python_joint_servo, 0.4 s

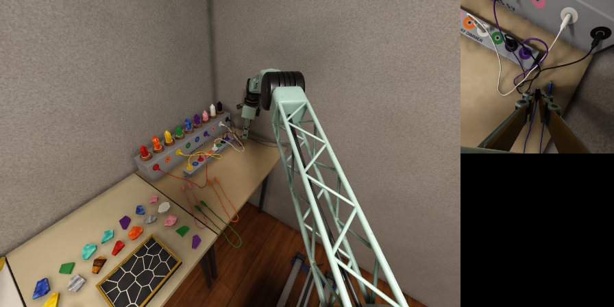R joints -2 70 44 6 63 -73, 1120 66 51, 4 10 -99, 95 -30 1, 11. Torso joints 155. Base. Head -2 40. Camera 66 207 774, 77 -3 -64, -4 -100 0
arm.servo_j([-0.031, 1.229, 0.761, 0.107, 1.107, -1.280])
arm.gripper.move(0.011)
torso.move(0.155)
base.move(0.000, 0.000, 0.000)
head.move(-0.036, 0.697)

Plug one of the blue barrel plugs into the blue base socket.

arm.servo_j([-0.027, 1.058, 0.986, 0.106, 1.057, -1.238])
arm.gripper.move(0.000)
